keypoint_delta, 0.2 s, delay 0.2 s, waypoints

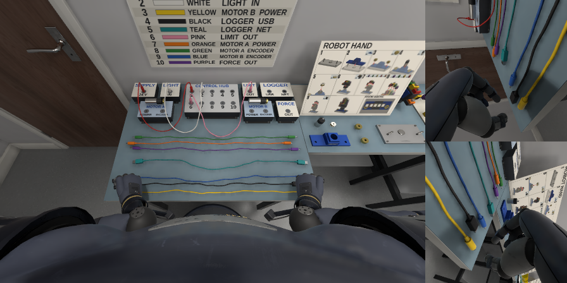R 343 613 125, 67 74 2, 0 -3 100, 11, tips 15 29 124, 16 65 126, 6 44 74, -10 40 66, -21 39 60. L -310 609 124, -74 67 2, 0 3 -100, 10, tips 15 -29 124, 15 -64 126, 6 -43 74, -10 -40 66, -22 -39 60. Base. Head 0 63. Camera 667, 0 89 45, 100 0 0

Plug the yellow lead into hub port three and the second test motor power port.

R502531500484514504484514495t499500500i501500499m500500500r500501499l501500499 L507543501485484494485483503t499501500i500499500m500500499r500500500l500499499 B500500499
